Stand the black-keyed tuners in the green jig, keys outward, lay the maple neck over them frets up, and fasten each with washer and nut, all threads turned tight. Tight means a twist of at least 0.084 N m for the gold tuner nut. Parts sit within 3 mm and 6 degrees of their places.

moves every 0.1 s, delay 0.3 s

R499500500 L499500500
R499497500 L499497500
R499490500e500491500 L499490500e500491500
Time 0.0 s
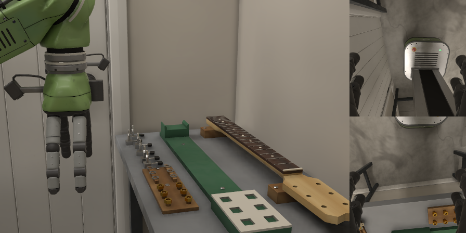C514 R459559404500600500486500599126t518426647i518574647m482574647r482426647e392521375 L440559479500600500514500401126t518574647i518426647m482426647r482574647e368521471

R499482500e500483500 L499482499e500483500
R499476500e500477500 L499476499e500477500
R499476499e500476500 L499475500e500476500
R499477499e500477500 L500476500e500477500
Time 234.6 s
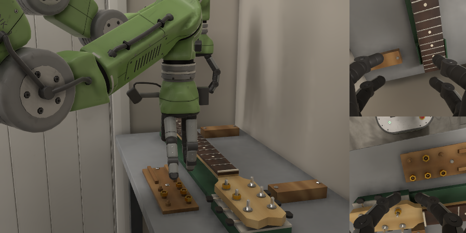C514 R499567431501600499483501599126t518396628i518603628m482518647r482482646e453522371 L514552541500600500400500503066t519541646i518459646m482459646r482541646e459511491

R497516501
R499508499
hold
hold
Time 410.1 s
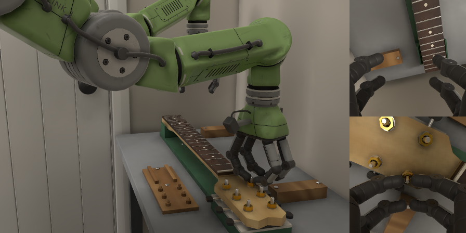C514 R538577432500600500436500577007t518488631i518511632m482509631r482491631e475512386 L514552541500600500400500503066t519541646i518459646m482459646r482541646e458511491

R500499498500503500500t500505498i500492497m500495496r500504497
R500500497500509500500t500505497i500491496m500495497r500505497
R501500496500517500500t500506497i500490495m500494497r500506497
R501500495500524500500i500489494
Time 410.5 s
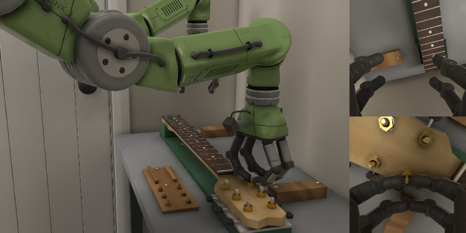C514 R538577432500600500437500577007t518488631i518511631m482506630r482494629e475513386 L514552541500600500400500503066t519541646i518459646m482459646r482541646e458511491

R501500495500528500500t500507496m500493496r500507496
R500500495500529499500i500488493m500492495e500500499
R500500495500528499500t500508495i500487493m500491495r500508495
R499500495500526500500t500509495i500486492m500491494r500509495
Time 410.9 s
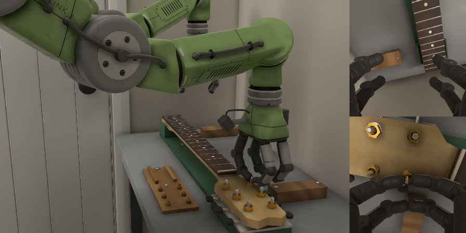C514 R539577431500600500461500592007t518488631i518511631m482506630r482494629e476513386 L514552541500600500400500503066t519541646i518459646m482459646r482541646e458511491

R499500495500523500500m500490494r500510494
R498500496500520500500t500510494i500485491m500489493r500511493
R498500496500518500500i500484490
R498500497501516500500t500511493i500483489m500488492r500512492
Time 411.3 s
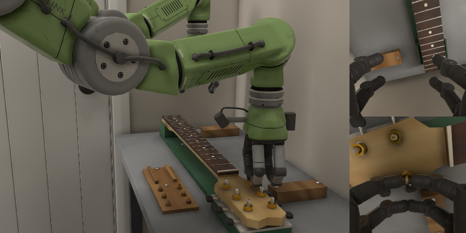C514 R539577429500600500502500600007t518488631i518511631m482506629r482494629e475514385 L514552541500600500400500503066t519541646i518459646m482459646r482541646e458511491

R498500498500512500500
Rt501512492i500482488m500486491r500514491
hold
Rt500513492i500480487m500485490r500514491
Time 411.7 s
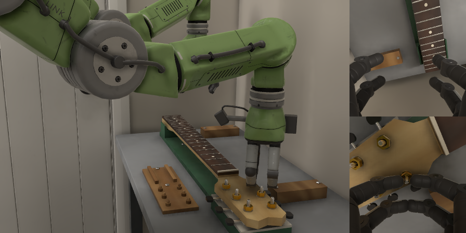C514 R539577428500600500528500596007t518488631i518511631m482506629r482494629e475515385 L514552541500600500400500503066t519541646i518459646m482459646r482541646e458511491

Rt500513491r500515490
Rt500507496i500489494m500492495r500508495
Rt501500500i500499500m500499500r500501500
Rt500499500i500501500m500501500r500499500
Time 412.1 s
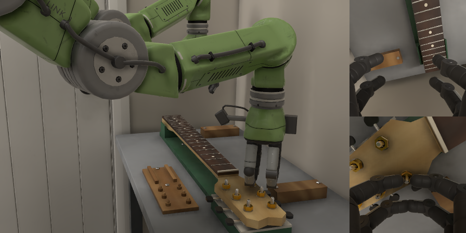C514 R539577427500600499530501595007t518488631i518511631m482505629r482495629e475515385 L514552541500600500400500503066t519541646i518459646m482459646r482541646e458511491

Rt500498500i500502500m500501500r500498500
R499500499t500497500i500503500m500502499r500498499
Rt500496500i500504500m500502499r500498499
Rm500506500r500495500
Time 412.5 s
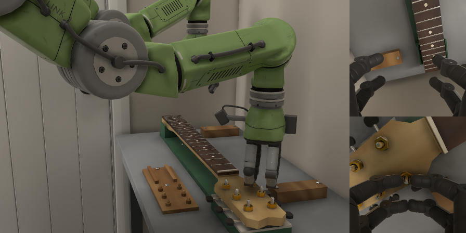C514 R539577428500600499530501595008t519487631i518511631m482507630r482493629e475515385 L514552541500600500400500503066t519541646i518459646m482459646r482541646e458511491

Rt500500499m500506501r500494501
Rr500495502
Rm500503501
R499498500501497499500i500500499
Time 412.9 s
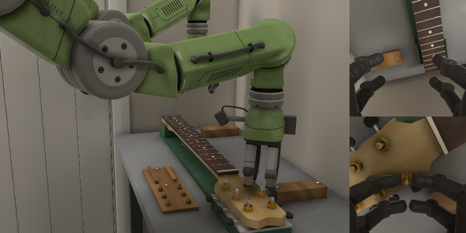C514 R539578428500600499530501595016t519483631i518515631m482510629r482490629e475515385 L514552541500600500400500503066t519541646i518459646m482459646r482541646e458511491

R499497500501491499500
R500498501500482500500r500499500
R500499503500470500500
R499499505500462500500
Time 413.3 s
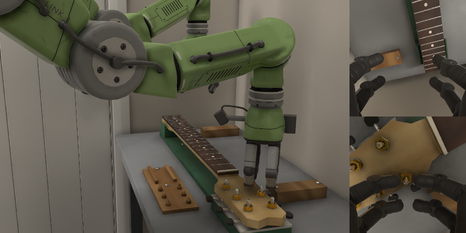C514 R539577428501600500527500596015t519485630i518515631m482514630r482486630e474515385 L514552541500600500400500503066t519541646i518459646m482459646r482541646e458511491

R498499506500458500500
R498499505500460500500
R497500503500465500500
R497500502500474500500
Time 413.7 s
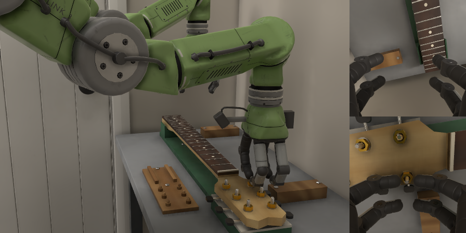C514 R539577429500600500487500599014t519485630i518515630m482514630r482485630e475514385 L514552541500600500400500503066t519541646i518459646m482459646r482541646e458511491

R497502501500483500500
R498502500500491500500
hold
hold
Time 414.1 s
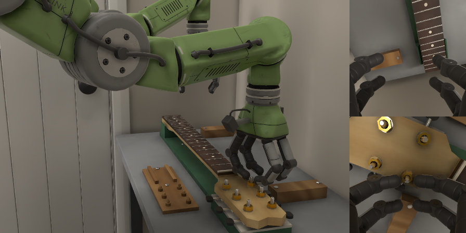C514 R538577432500600500437500578014t519485630i518515630m482514630r482485630e475512386 L514552541500600500400500503066t519541646i518459646m482459646r482541646e458511491

Rt500503500i500498500m500498500r500503500
Rt500505500i500495500m500495500r500505500
hold
Rt500504500i500495500m500495500r500505500
Rt499499500i500500501m500495500r500505500
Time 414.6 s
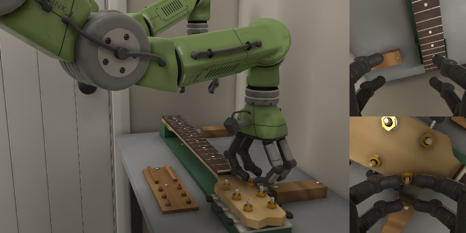C514 R538577432500600500433500574012t519486630i518514630m482513630r482486630e475512387 L514552541500600500400500503066t519541646i518459646m482459646r482541646e458511491

Ri500500499m500495500r500505500
Rt500500499i500498499m500499500r500501500
Rt500505498i500493497m500496497r500504497
Ri500492497m500495496r500505496
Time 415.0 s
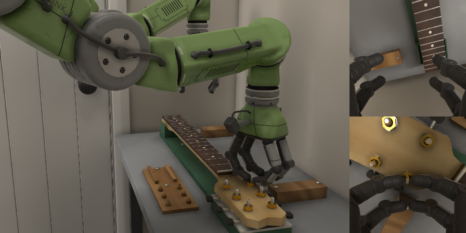C514 R538577432500600500433500574008t518488631i518512631m482507630r482492631e475512387 L514552541500600500400500503066t519541646i518459646m482459646r482541646e458511491

Rt500506497i500492496m500494496r500506496
Ri500491495m500494497r500506497
R500500499501503500500t500507496i500490494m500494496r500507496
R500500498501507500500i500489494m500493496
R500500498500510500500t500508495i500488493m500492495r500508495
R501500498500512500500
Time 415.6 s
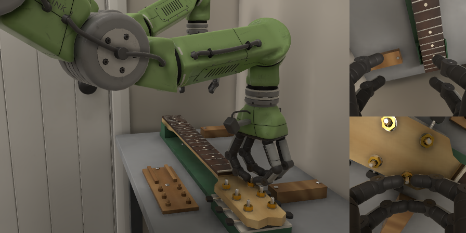C514 R538577432500600500433500574007t518488631i518511631m482506629r482494629e475512387 L514552541500600500400500503066t519541646i518459646m482459646r482541646e458511491

R501500497500512500500t500509495i500486492m500491494r500510494e501497500
R500500497500512499500
R500500498500511499500t500510494i500485490m500489493r500511493
R500500498500511500500
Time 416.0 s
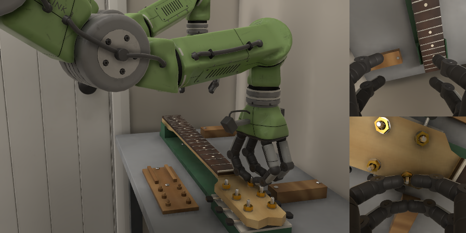C514 R538577431500600500444500583007t518488631i518511631m482506629r482494629e476513386 L514552541500600500400500503066t519541646i518459646m482459646r482541646e459511491

R500500498500510500500t500511493i500483489m500488492r500513492
R500500498500510500500
R500500498500510500500t500512492i500482488m500486491r500514491
R500500498500510500500
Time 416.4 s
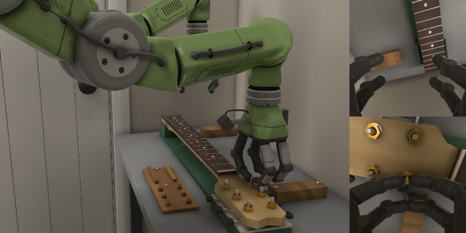C514 R539577431500600500459500591007t518488631i518511631m482506629r482494629e475512386 L514552541500600500400500503066t519541646i518459646m482459646r482541646e459511491

R500500498501509500500t501513492i500480487m500485491r500515490
R500500498501508500500t501514491i500479486m500485490r500515489
R499500498500508499500m500484489r500516489
R499500498500509499500t500514490i500478485r500517488
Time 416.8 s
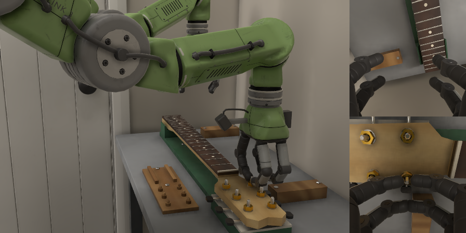C514 R539577430500600499473501596007t518488631i518511631m482505629r482495629e476513386 L514552541500600500400500503066t519541646i518459646m482459646r482541646e459511491

R499500498500508500500t500515490i500478484m500483488
R499500498500508500500i500477483m500482487r500518486
R499500498500508500500t499516489i500476483r500519486
R499500498500507500500i500476482m500481486
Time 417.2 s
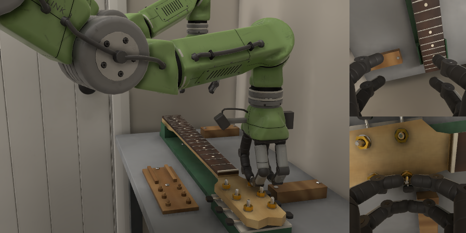C514 R539577430501600500485500599007t519488631i518511631m482505629r482495629e475513386 L514552541500600500400500503066t519541646i518459646m482459646r482541646e459511491

R499500498500507500500t500517488i500475481m500480485r500520485
R499500498500507500500
R499500498500507500500
R499500498500506500500
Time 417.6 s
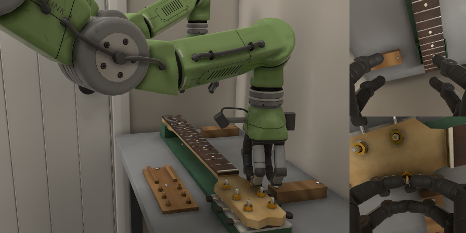C514 R539577429500600500496500600007t518488631i518511631m482505629r482495629e475514385 L514552541500600500400500503066t519541646i518459646m482459646r482541646e458511491

R499500499500504500500
hold
hold
Rt500513491i500480486m500484489r500516489
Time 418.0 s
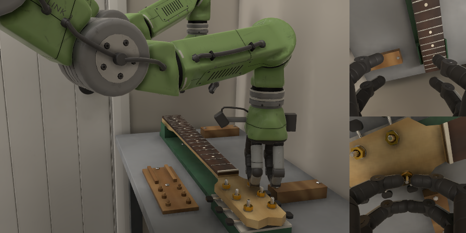C514 R539577429500600500505500600007t519488631i518511631m482505629r482495629e475514385 L514552541500600500400500503066t519541646i518459646m482459646r482541646e458511491

Rt500505497i500492496m500494497r500506497
Rt500499500i500501500m500500501r500500501
Rt500498500m500501500r500499500
Rt500498500i500503500m500502499r500498499
R499499499t500497500i500503500m500502499r500498499
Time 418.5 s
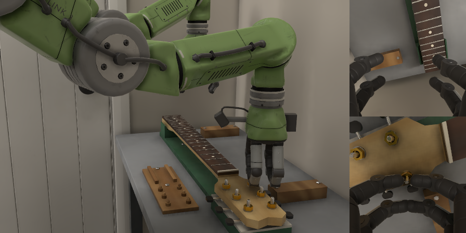C514 R539577429500600500506500600007t519488631i518511631m482505629r482494629e475514385 L514552541500600500400500503066t519541646i518459646m482459646r482541646e458511491

Rt500496500i500504500m500503499r500497499
Rt500498500i500502500m500506501r500494501
Rt499500500
Rm500505501
